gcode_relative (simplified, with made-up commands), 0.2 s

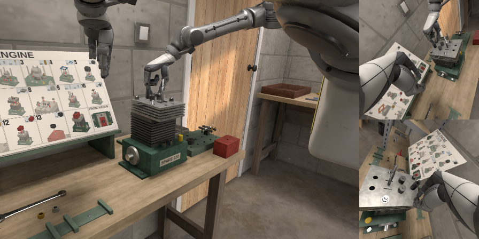R 696 -72 256, 0 0 -100, 49 87 0, 3, tips 16 38 135, 16 69 135, 7 47 80, -10 44 72. L 594 194 352, 0 0 -100, -81 58 0, 11, tips 15 -31 134, 16 -70 136, 7 -47 80, -11 -44 71. Base. Camera 42 512 422, 64 -71 -29, -73 -68 6

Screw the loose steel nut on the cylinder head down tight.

T1 G91 G1 X0.3 Y-0.1 Z-0.5 A0.0 B0.1 C-0.8 S0.0
T1 M100 (thumb) 0.1 4.0 -1.4
T1 M100 (index) 0.8 -3.6 -0.7
T1 M100 (middle) 0.7 0.0 -4.4
T1 M100 (ring) 0.0 -0.1 -3.4
T2 G91 G1 X-0.3 Y0.1 Z0.1 A0.0 B0.0 C0.0 S10.8
